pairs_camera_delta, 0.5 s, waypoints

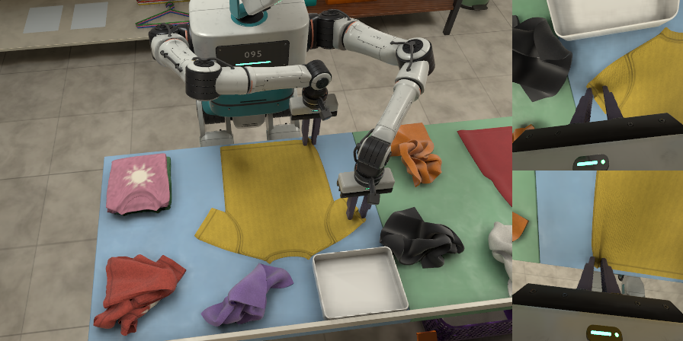R 161 -92 1442, 1 60 80, -99 11 -7, 16. L 270 115 1285, 1 60 80, -99 11 -7, 26. Base. Camera 1115, -1 -60 -80

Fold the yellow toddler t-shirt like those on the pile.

R: position x=-6 y=+3 z=+2 rotation rx=+0.2 ry=+0.2 rz=-0.1 grip=-8 | L: position x=-7 y=+3 z=+3 rotation rx=+0.4 ry=+0.1 rz=+0.4 grip=-18
